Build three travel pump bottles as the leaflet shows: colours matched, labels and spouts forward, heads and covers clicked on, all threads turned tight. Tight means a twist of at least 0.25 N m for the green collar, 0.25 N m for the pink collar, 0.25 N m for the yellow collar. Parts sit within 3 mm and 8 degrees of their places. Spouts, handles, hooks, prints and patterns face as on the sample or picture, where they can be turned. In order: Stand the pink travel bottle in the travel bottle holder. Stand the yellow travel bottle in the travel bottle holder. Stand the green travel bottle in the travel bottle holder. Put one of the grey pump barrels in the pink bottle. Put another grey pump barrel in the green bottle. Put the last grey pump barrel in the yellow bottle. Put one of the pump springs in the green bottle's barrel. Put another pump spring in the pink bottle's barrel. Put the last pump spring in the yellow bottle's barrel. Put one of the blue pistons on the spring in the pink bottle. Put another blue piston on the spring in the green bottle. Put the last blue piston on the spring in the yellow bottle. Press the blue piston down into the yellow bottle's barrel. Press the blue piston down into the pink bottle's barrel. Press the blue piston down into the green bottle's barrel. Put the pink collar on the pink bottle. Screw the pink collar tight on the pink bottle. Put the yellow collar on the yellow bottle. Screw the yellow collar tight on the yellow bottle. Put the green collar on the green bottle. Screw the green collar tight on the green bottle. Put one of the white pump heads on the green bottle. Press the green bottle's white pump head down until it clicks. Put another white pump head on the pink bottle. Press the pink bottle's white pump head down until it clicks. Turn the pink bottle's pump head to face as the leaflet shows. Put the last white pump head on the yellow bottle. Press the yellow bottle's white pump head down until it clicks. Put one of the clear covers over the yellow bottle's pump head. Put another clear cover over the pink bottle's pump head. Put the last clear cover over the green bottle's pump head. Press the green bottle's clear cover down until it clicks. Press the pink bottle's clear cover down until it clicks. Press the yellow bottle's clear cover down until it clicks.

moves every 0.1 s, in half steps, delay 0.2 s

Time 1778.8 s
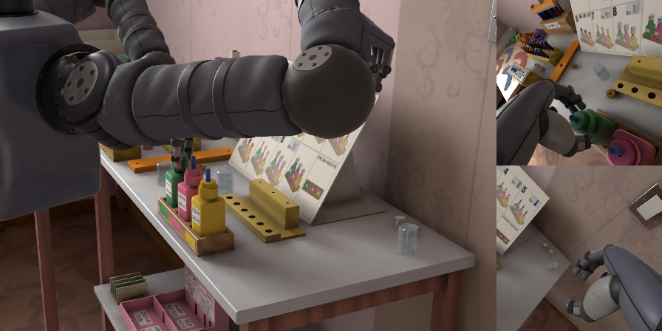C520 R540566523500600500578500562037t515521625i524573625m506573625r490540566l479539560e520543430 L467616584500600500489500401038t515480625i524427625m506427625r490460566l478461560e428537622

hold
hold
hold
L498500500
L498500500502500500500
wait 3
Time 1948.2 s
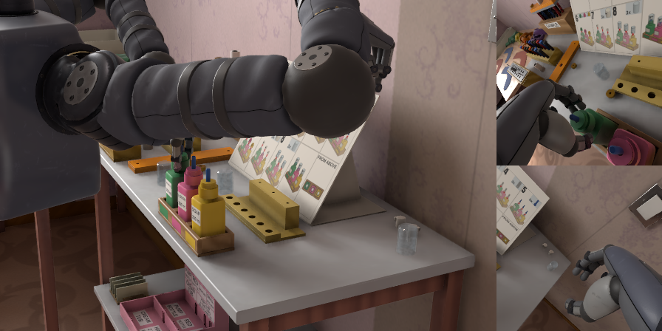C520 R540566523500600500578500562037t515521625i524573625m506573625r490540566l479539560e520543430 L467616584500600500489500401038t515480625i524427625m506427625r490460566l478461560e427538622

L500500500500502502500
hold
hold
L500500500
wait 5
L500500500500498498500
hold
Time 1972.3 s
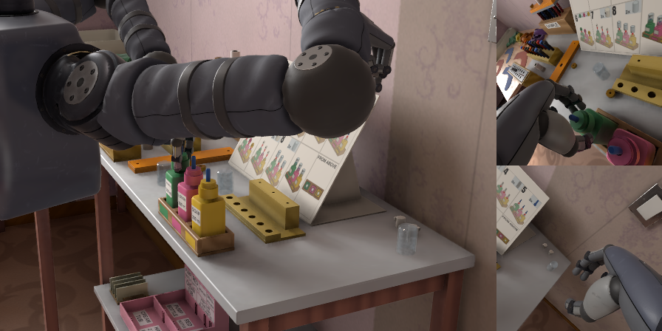C520 R540566523500600500578500562037t515521625i524573625m506573625r490540566l479539560e520543430 L467616584499600500489500401038t515480625i524427625m506427625r490460566l478461560e428537622

hold
hold
L500500498500502498500
hold
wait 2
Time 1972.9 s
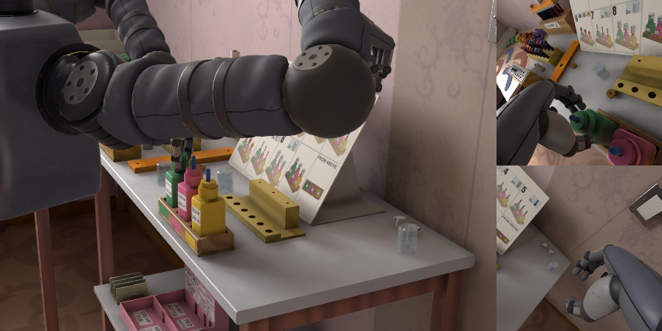C520 R540566523500600500578500562037t515521625i524573625m506573625r490540566l479539560e520543430 L467616584500600500488500401038t515480625i524427625m506427625r490460566l478461560e428537622

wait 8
L500500500500498500500
hold
hold
hold
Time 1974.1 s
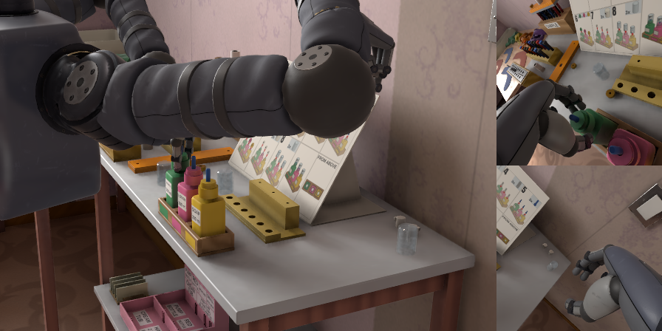C520 R540566523500600500578500562037t515521625i524573625m506573625r490540566l479539560e520543430 L467616584500600500489500401038t515480625i524427625m506427625r490460566l478461560e428538622

hold
hold
L500500500502500501500
hold
L500500500500500500500
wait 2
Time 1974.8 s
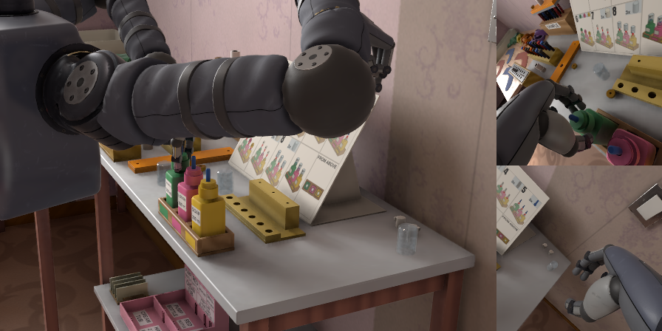C520 R540566523500600500578500562037t515521625i524573625m506573625r490540566l479539560e520543430 L467616584499600501489501401038t515480625i524427625m506427625r490460566l478461560e428538622

hold
hold
L500500500500502500500
hold
L498498500
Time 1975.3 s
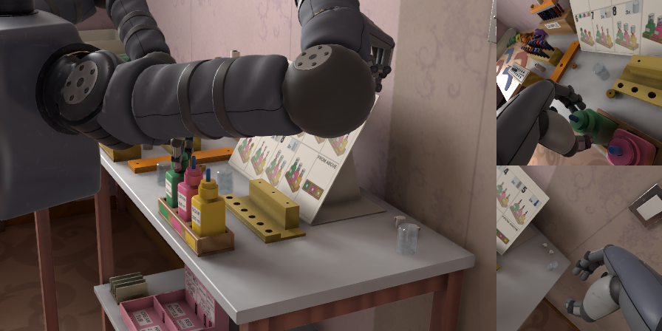C520 R540566523500600500578500562037t515521625i524573625m506573625r490540566l479539560e520543430 L467616584500600500489500401038t515480625i524427625m506427625r490460566l478461560e428538622

hold
hold
hold
hold
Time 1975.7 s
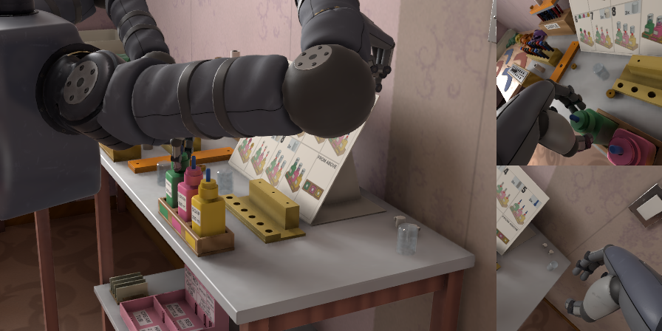C520 R540566523500600500578500562037t515521625i524573625m506573625r490540566l479539560e520543430 L467616584500600500488500401038t515480625i524427625m506427625r490460566l478461560e428537622

hold
L500502500500500498500
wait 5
L500498500498498500500
hold
hold
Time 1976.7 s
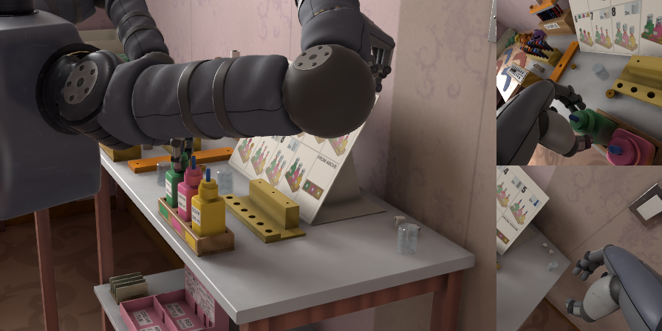C520 R540566523500600500578500562037t515521625i524573625m506573625r490540566l479539560e520543430 L467616584500600500488500401038t515480625i524427625m506427625r490460566l478461560e427538622

hold
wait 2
L500500500502500501500
hold
hold
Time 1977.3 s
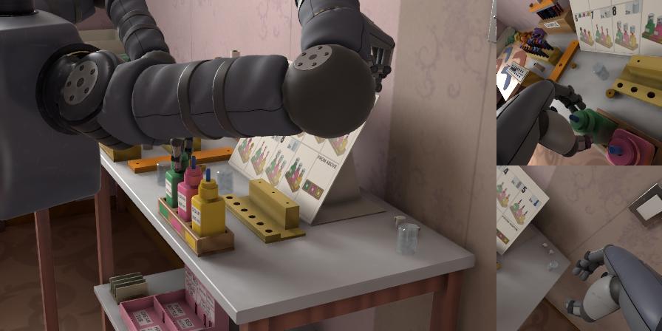C520 R540566523500600500578500562037t515521625i524573625m506573625r490540566l479539560e520543430 L467616584500600499489499401038t515480625i524427625m506427625r490460566l478461560e427538622

hold
hold
L498500500500502500500
hold
hold
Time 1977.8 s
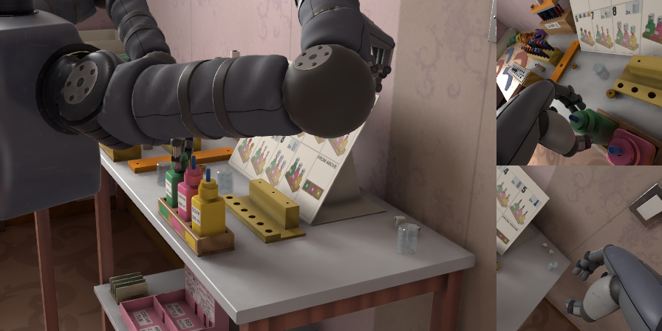C520 R540566523500600500578500562037t515521625i524573625m506573625r490540566l479539560e520543430 L467616584500600500489500401038t515480625i524427625m506427625r490460566l478461560e428538622

hold
hold
hold
L500500500500500498500
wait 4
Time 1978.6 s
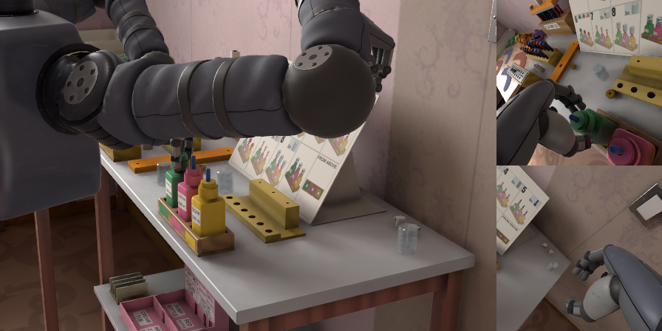C520 R540566523500600500578500562037t515521625i524573625m506573625r490540566l479539560e520543430 L467616584500600500488500401038t515480625i524427625m506427625r490460566l478461560e428538622

hold
L500500500498498500500
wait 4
L500500502502500501500
L500500502502502501500
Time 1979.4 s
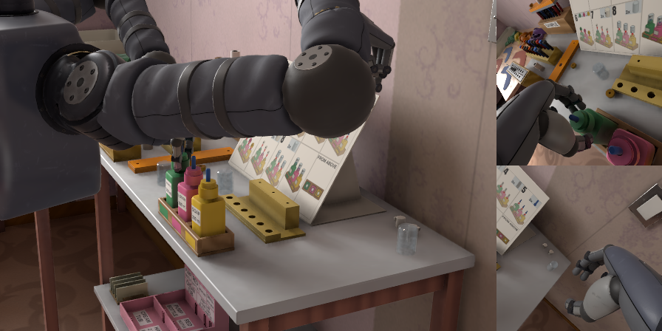C520 R540566523500600500578500562037t515521625i524573625m506573625r490540566l479539560e520543430 L467616584500600499489499401038t515480625i524427625m506427625r490460566l478461560e427538622

L500500500
hold
hold
hold
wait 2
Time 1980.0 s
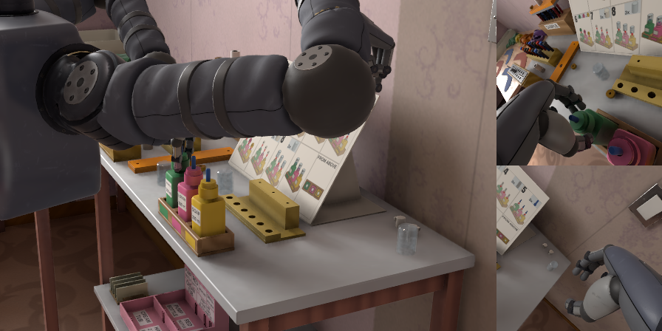C520 R540566523500600500578500562037t515521625i524573625m506573625r490540566l479539560e520543430 L467616584500600500488500401038t515480625i524427625m506427625r490460566l478461560e428538622

L498500499500498498500
hold
L500500500500500500500
hold
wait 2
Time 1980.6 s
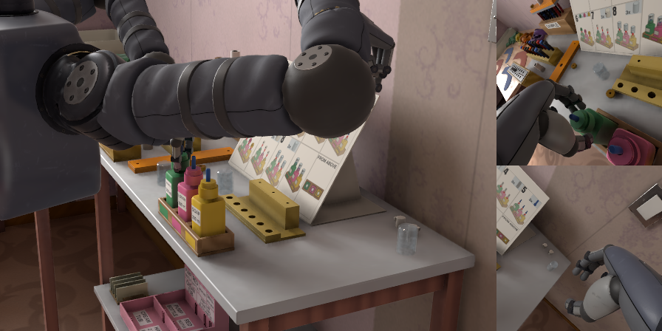C520 R540566523500600500578500562037t515521625i524573625m506573625r490540566l479539560e520543430 L467616584500600500489500401038t515480625i524427625m506427625r490460566l478461560e428538622

hold
L498498500
hold
hold
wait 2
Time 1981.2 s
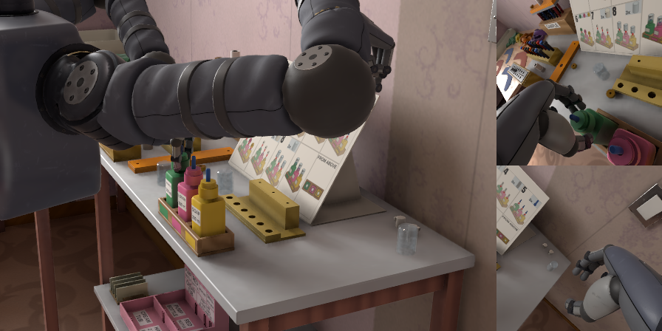C520 R540566523500600500578500562037t515521625i524573625m506573625r490540566l479539560e520543430 L467616584500600500489500401038t515480625i524427625m506427625r490460566l478461560e428538622

hold
L500500500
hold
L502500500
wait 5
L498500500
hold
L498500500
hold
hold
hold
hold
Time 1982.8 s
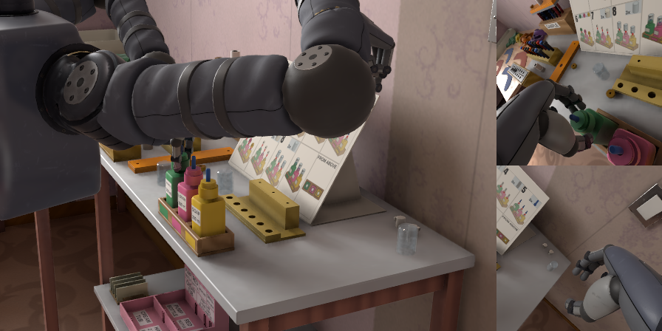C520 R540566523500600500578500562037t515521625i524573625m506573625r490540566l479539560e520543430 L467616584500600500489500401038t515480625i524427625m506427625r490460566l478461560e428538622

hold
L500500500498500500500
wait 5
L500500500502502500500
hold
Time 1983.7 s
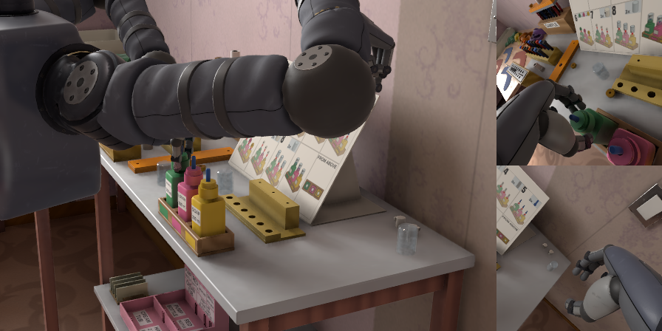C520 R540566523500600500578500562037t515521625i524573625m506573625r490540566l479539560e520543430 L467616584500600499489499401038t515480625i524427625m506427625r490460566l478461560e427538622

hold
hold
hold
L500500500500498500500
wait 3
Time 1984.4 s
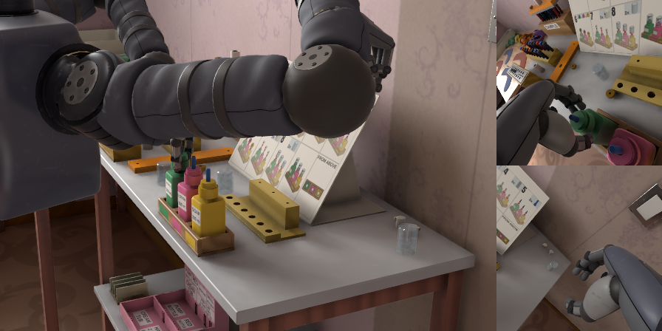C520 R540566523500600500578500562037t515521625i524573625m506573625r490540566l479539560e520543430 L467616584500600500488500401038t515480625i524427625m506427625r490460566l478461560e428538622

hold
L500498500
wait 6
L500502500
hold
hold
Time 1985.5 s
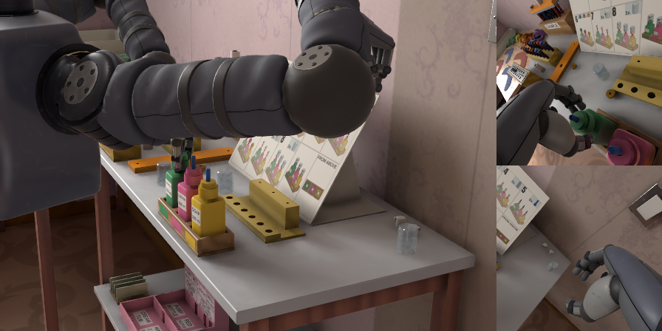C520 R540566523500600500578500562037t515521625i524573625m506573625r490540566l479539560e520543430 L467616584500600500489500401038t515480625i524427625m506427625r490460566l478461560e428538622

L498500500498500499500
hold
L500500500500500500500
hold
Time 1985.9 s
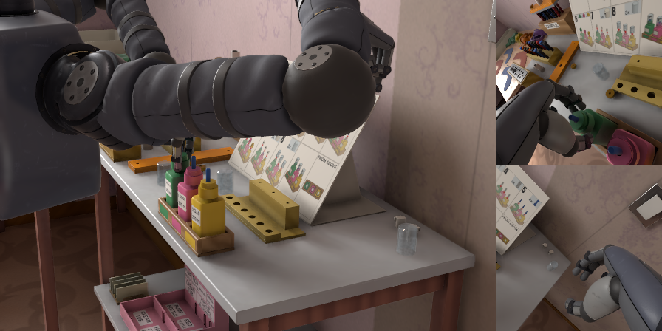C520 R541566523500600500578500562037t515521625i524573625m506573625r490540566l479539560e520543430 L467616584500600500489500401038t515480625i524427625m506427625r490460566l478461560e427538622

hold
hold
hold
L498498500
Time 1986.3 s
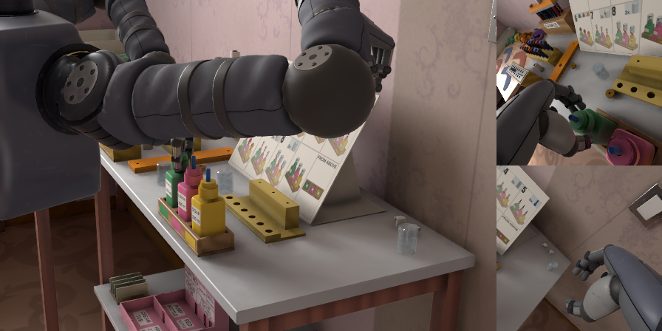C520 R541566523500600500578500562037t515521625i524573625m506573625r490540566l479539560e520543430 L467616584500600500489500401038t515480625i524427625m506427625r490460566l478461560e428538622

L500498500502500501500
hold
hold
hold
L498500500
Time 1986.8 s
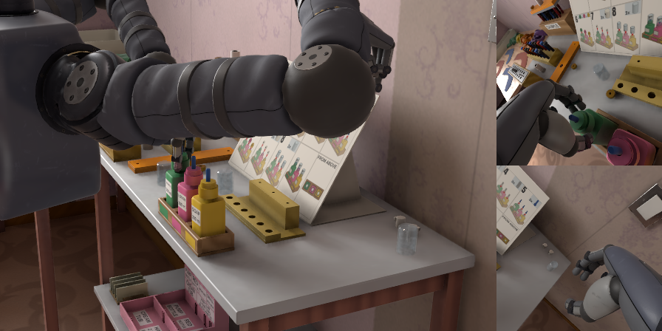C520 R540566523500600500578500562037t515521625i524573625m506573625r490540566l479539560e520543430 L467616584500600501489501401038t515480625i524427625m506427625r490460566l478461560e428538622

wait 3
L500500500498500500500
L498500500498500499500
hold
hold
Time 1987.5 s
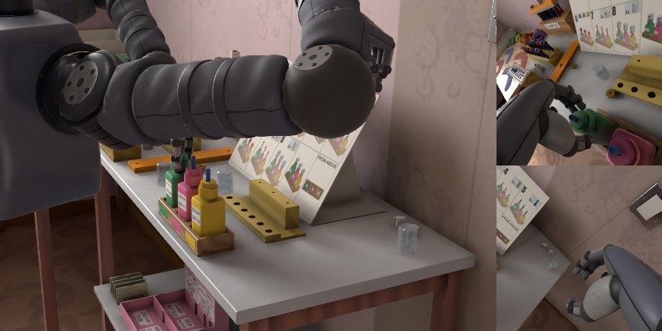C520 R541566523500600500578500562037t515521625i524573625m506573625r490540566l479539560e520543430 L467616584500600500489500401038t515480625i524427625m506427625r490460566l478461560e427538622

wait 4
L500500500
hold
hold
hold
L500500500500500502500
hold
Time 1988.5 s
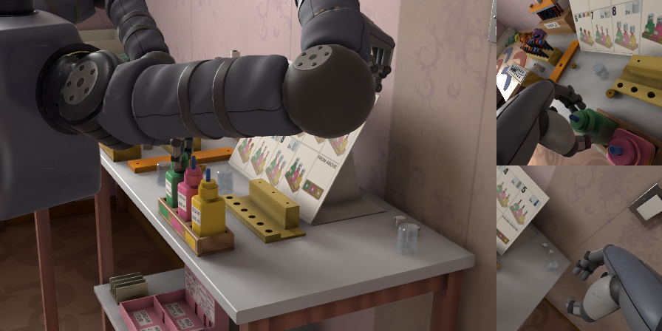C520 R540566523500600500578500562037t515521625i524573625m506573625r490540566l479539560e520543430 L467616584500600500489500401038t515480625i524427625m506427625r490460566l478461560e427538622

hold
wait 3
L500500500502502500500
hold
hold
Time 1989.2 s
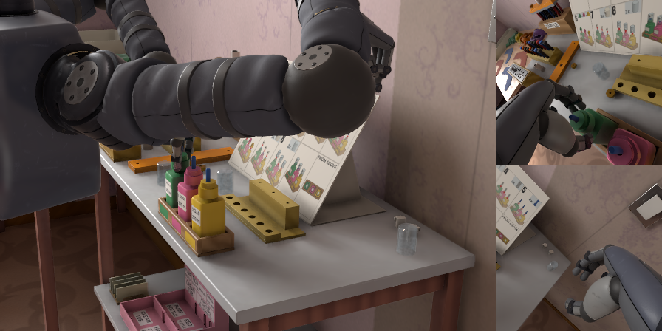C520 R540566523500600500578500562037t515521625i524573625m506573625r490540566l479539560e520543430 L467616584499600500489500401038t515480625i524427625m506427625r490460566l478461560e428538622

L500498500
hold
L500500500500498498500
L500500500498498499500
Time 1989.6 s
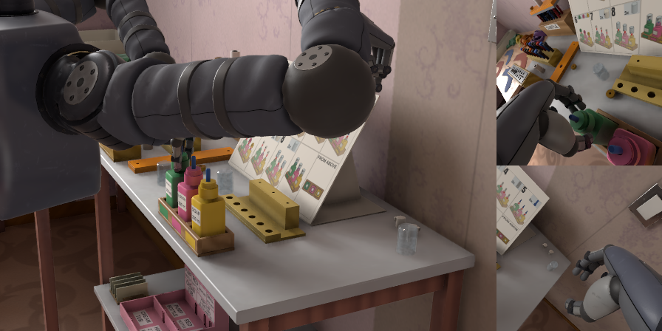C520 R540566523500600500578500562037t515521625i524573625m506573625r490540566l479539560e520543430 L467616584500600501488501401038t515480625i524427625m506427625r490460566l478461560e428538622

hold
hold
hold
hold
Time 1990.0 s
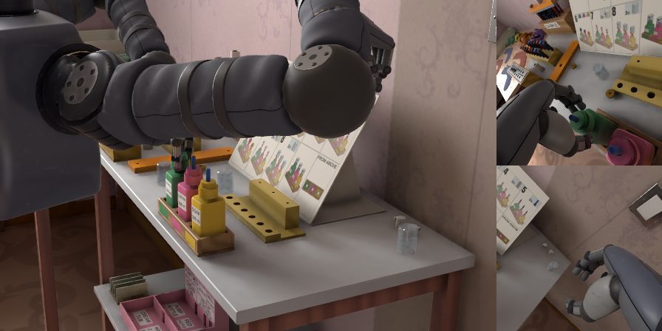C520 R540566523500600500578500562037t515521625i524573625m506573625r490540566l479539560e520543430 L467616584500600500489500401038t515480625i524427625m506427625r490460566l478461560e428538622

hold
hold
L498500500
L498500500502500500500
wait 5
L500500500498500500500
hold
hold
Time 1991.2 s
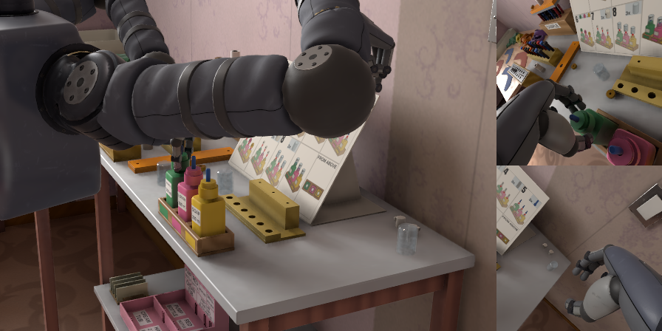C520 R540566523500600500578500562037t515521625i524573625m506573625r490540566l479539560e520543430 L467616584500600500489501401038t515480625i524427625m506427625r490460566l478461560e428538622

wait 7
L500502500502502501500
hold
hold
hold
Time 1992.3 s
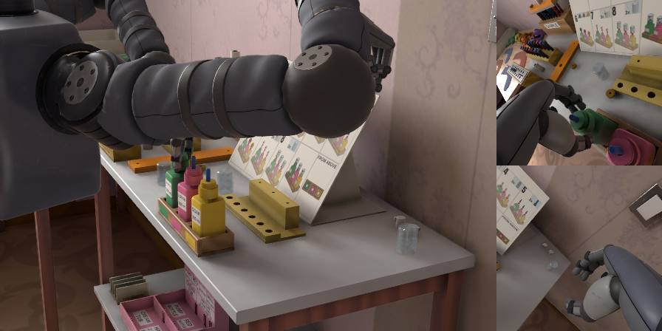C520 R540566523500600500578500562037t515521625i524573625m506573625r490540566l479539560e520543430 L467616584500600500488500401038t515480625i524427625m506427625r490460566l478461560e428538622

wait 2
L498498500498498500500
L498498500498498499500
L500498500
hold
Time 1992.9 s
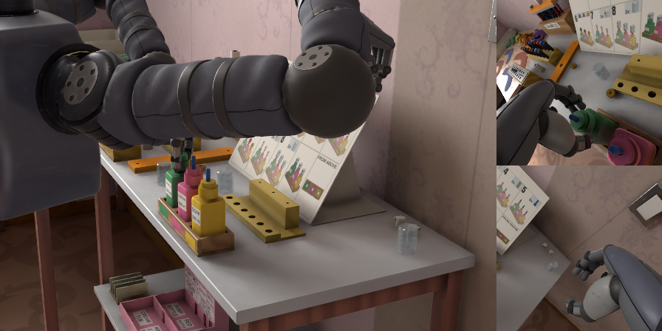C520 R540566523500600500578500562037t515521625i524573625m506573625r490540566l479539560e520543430 L467616584499600500489500401038t515480625i524427625m506427625r490460566l478461560e428538622

hold
hold
hold
hold
L500500500
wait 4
L500500500502500501500
L500502500
Le501492498
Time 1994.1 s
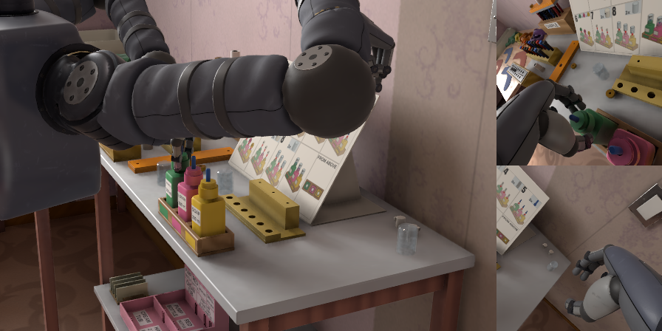C520 R540566523500600500578500562037t515521625i524573625m506573625r490540566l479539560e520543430 L467616584500600500489500401038t515480625i524427625m506427625r490460566l478461560e427538622

hold
hold
hold
hold
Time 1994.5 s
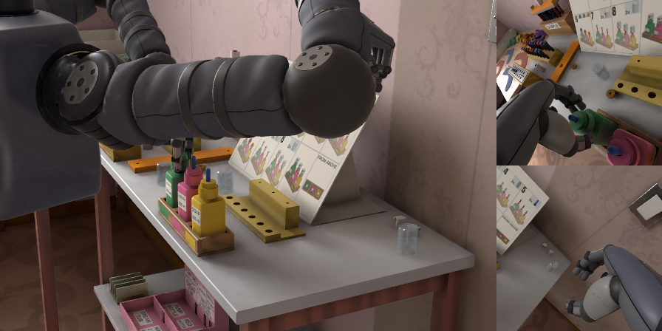C520 R541566523500600500578500562037t515521625i524573625m506573625r490540566l479539560e520543430 L467616584499600501489501401038t515480625i524427625m506427625r490460566l478461560e428537622

hold
hold
L498498499498500499500
hold
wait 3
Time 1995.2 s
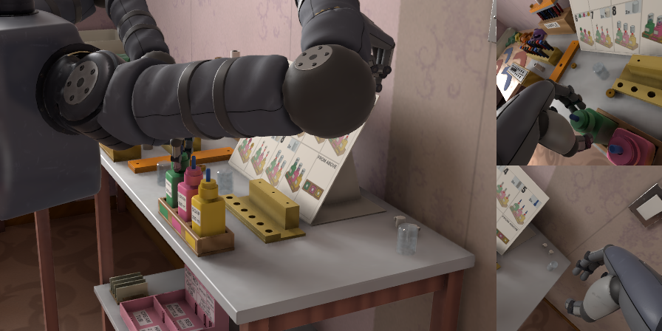C520 R540566523500600500578500562037t515521625i524573625m506573625r490540566l479539560e520543430 L467616584500600500489500401038t515480625i524427625m506427625r490460566l478461560e428537622

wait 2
L500500502
L502500501502502500500
hold
L500500500500500500500
hold
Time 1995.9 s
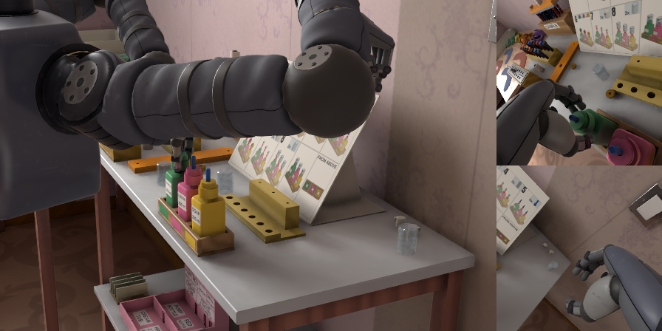C520 R540566523500600500578500562037t515521625i524573625m506573625r490540566l479539560e520543430 L467616584500600500488500401038t515480625i524427625m506427625r490460566l478461560e428537622

hold
hold
hold
hold
L498500500
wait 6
L500498498500498502500
hold
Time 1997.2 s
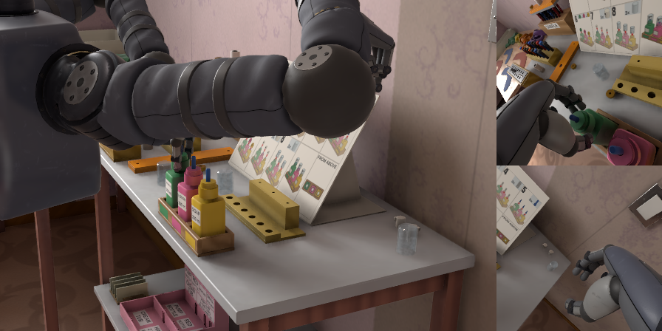C520 R540566523500600500578500562037t515521625i524573625m506573625r490540566l479539560e520543430 L467616584500600500488500401038t515480625i524427625m506427625r490460566l478461560e428537622

L500500500
hold
hold
hold
hold
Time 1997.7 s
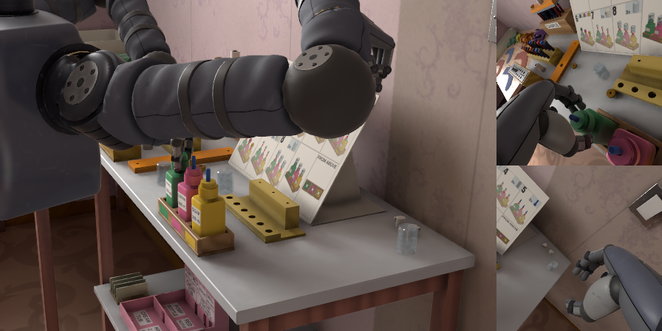C520 R540566523500600500578500562037t515521625i524573625m506573625r490540566l479539560e520543430 L467616584499600500489500401038t515480625i524427625m506427625r490460566l478461560e428537622

L500500500498500499500
L500500500498502499500
hold
hold
hold
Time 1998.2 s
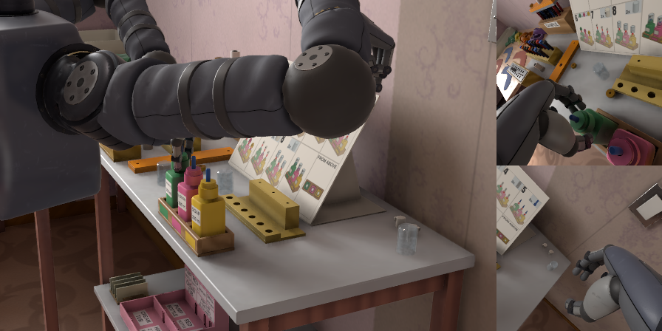C520 R540566523500600500578500562037t515521625i524573625m506573625r490540566l479539560e520543430 L467616584500600499489499401038t515480625i524427625m506427625r490460566l478461560e427537622

hold
hold
L500500500502500500500
hold
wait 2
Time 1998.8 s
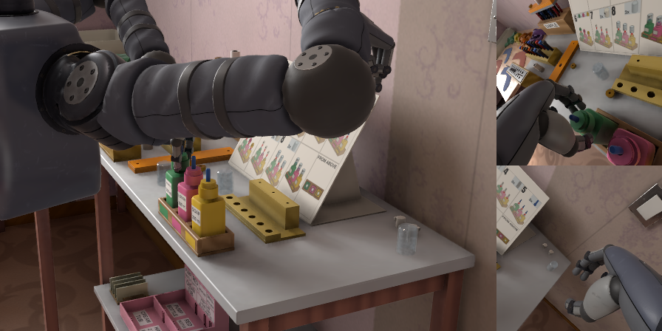C520 R540566523500600500578500562037t515521625i524573625m506573625r490540566l479539560e520543430 L467616584500600500488500401038t515480625i524427625m506427625r490460566l478461560e427537622

hold
L500500500500498500500
hold
hold
hold
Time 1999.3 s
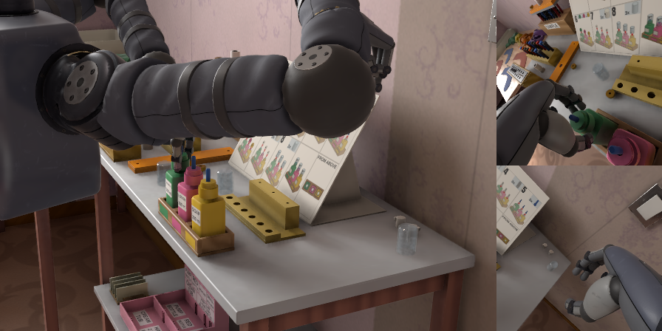C520 R540566523500600500578500562037t515521625i524573625m506573625r490540566l479539560e520543430 L467616584500600500489500401038t515480625i524427625m506427625r490460566l478461560e428537622

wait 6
L498498500
L498498500500502500500
hold
hold
hold
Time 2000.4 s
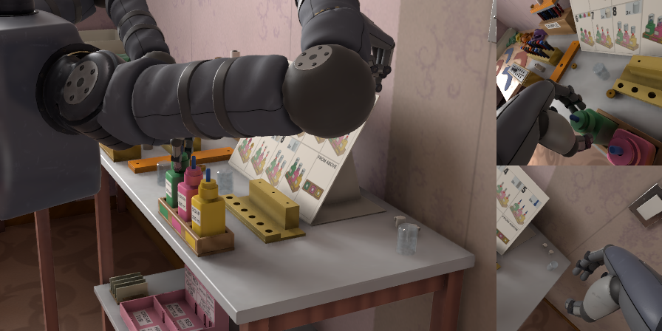C520 R540566523500600500578500562037t515521625i524573625m506573625r490540566l479539560e520543430 L467616584500600500488500401038t515480625i524427625m506427625r490460566l478461560e428537622

hold
hold
L500502500
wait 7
L500498498
hold
L500500500
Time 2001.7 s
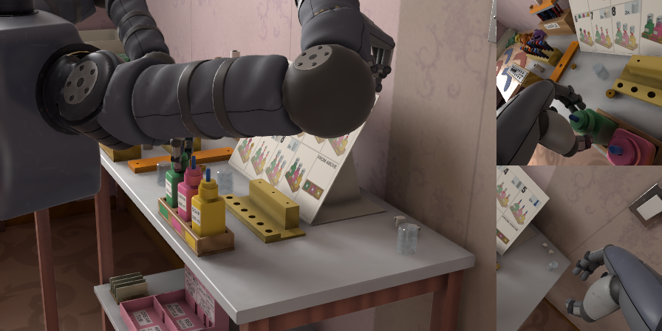C520 R540566523500600500578500562037t515521625i524573625m506573625r490540566l479539560e520543430 L467616584500600500488500401038t515480625i524427625m506427625r490460566l478461560e428537622

hold
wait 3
L500500500500498500500
L500500502
hold
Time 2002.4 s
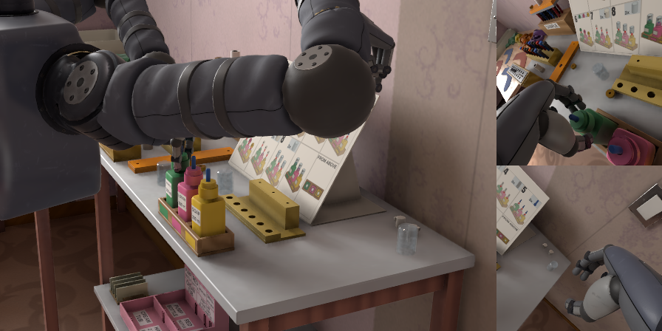C520 R540566523500600500578500562037t515521625i524573625m506573625r490540566l479539560e520543430 L467616584500600500488500401038t515480625i524427625m506427625r490460566l478461560e428537622

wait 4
L498500500
L498500499
L498500499498502500500
hold
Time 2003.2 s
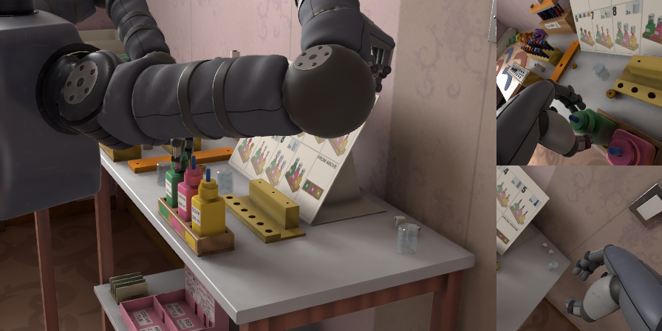C520 R540566523500600500578500562037t515521625i524573625m506573625r490540566l479539560e520543430 L467616584500600500489500401038t515480625i524427625m506427625r490460566l478461560e428537622

hold
hold
hold
L502498501501498498500
hold
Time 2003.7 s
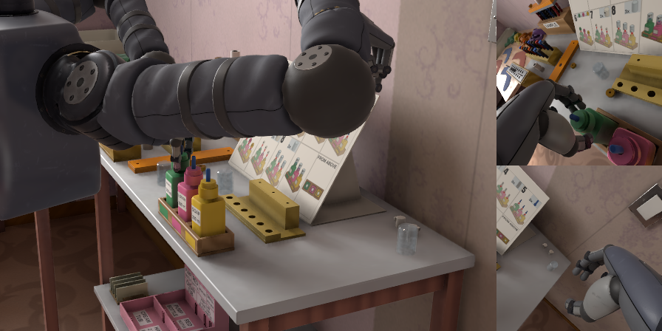C520 R540566523500600500578500562037t515521625i524573625m506573625r490540566l479539560e520543430 L467616584500600499488499401038t515480625i524427625m506427625r490460566l478461560e427537622

hold
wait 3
L500500498500502502500
hold
hold
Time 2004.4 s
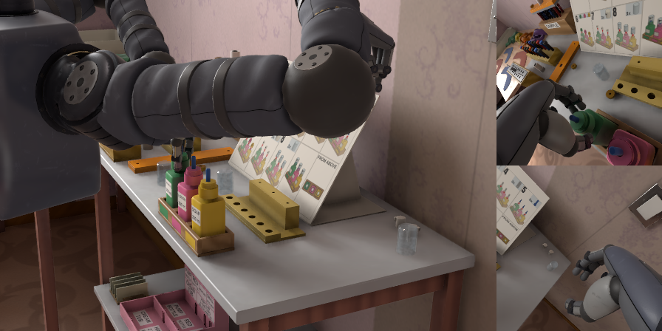C520 R540566523500600500578500562037t515521625i524573625m506573625r490540566l479539560e520543430 L467616584500600500488500401038t515480625i524427625m506427625r490460566l478461560e428537622

hold
hold
hold
L498500500
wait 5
L500502502
L500502502500498500500
hold
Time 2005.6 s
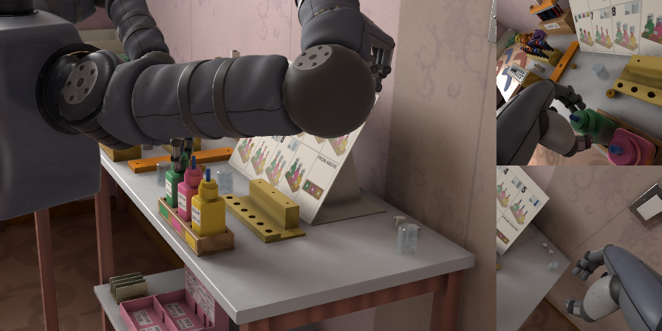C520 R540566523500600500578500562037t515521625i524573625m506573625r490540566l479539560e520543430 L467616584500600500488500401038t515480625i524427625m506427625r490460566l478461560e428537622

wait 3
L500498498
L500498498500502500500
hold
hold
